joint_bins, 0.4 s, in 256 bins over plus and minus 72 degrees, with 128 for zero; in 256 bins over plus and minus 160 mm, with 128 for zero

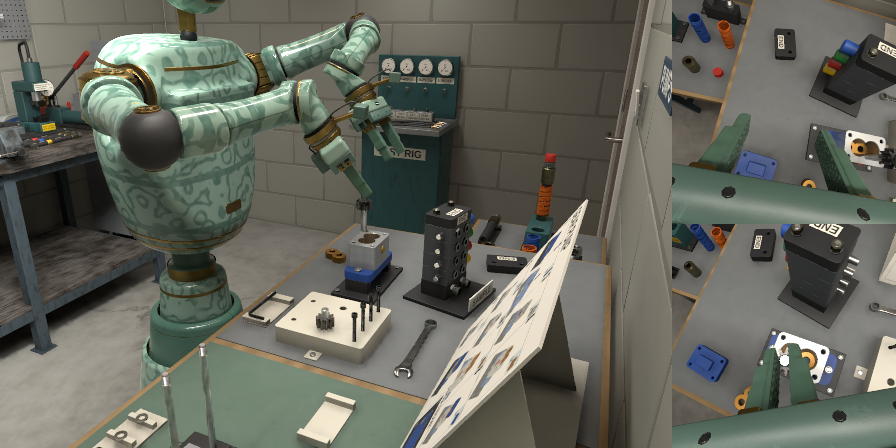R joints 91 38 -83 115 86 -83 -108, 521 -74 197, 49 31 -81, 53 -85 0, 11. L joints 121 29 -110 116 -135 85 67, 517 98 236, 58 -1 -82, 0 -100 1, 67. Torso joints 348. Base. Camera 908 -1000 506, -41 84 -35, 90 43 0

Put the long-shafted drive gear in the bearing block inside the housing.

126 125 128 123 124 130 126 0 128 128 128 128 128 128 128 155 128 128 128 128
